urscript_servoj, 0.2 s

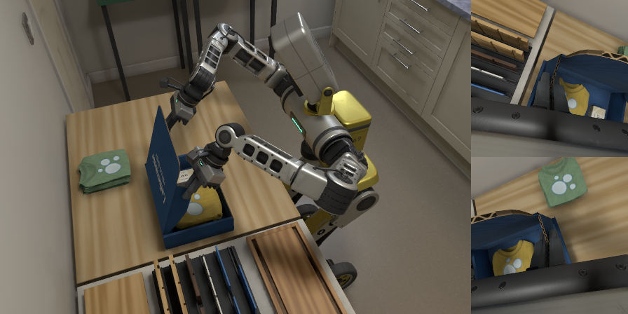R joints 132 23 -105 90 -90 79 76, 540 -81 216, 64 -6 -77, -15 -99 -5, 3. L joints 133 42 -107 97 -91 77 63, 542 199 216, 64 4 -76, 13 -99 5, 3. Torso joints 231. Base. Camera 628 894 1052, -22 -66 -71, -94 33 -2
servoj([2.2960, 0.3945, -1.8295, 1.5700, -1.5636, 1.3772, 1.3191]) # right
rq_move(248) # right
servoj([2.3169, 0.7295, -1.8630, 1.6966, -1.5943, 1.3442, 1.1013]) # left
rq_move(248) # left
set_torso([0.231])
set_base([0.000, 0.000, 0.0000])

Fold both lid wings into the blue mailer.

servoj([2.3101, 0.3866, -1.8486, 1.5703, -1.5562, 1.3687, 1.3466]) # right
rq_move(242) # right
servoj([2.3188, 0.7231, -1.8663, 1.6969, -1.5991, 1.3487, 1.1398]) # left
rq_move(243) # left
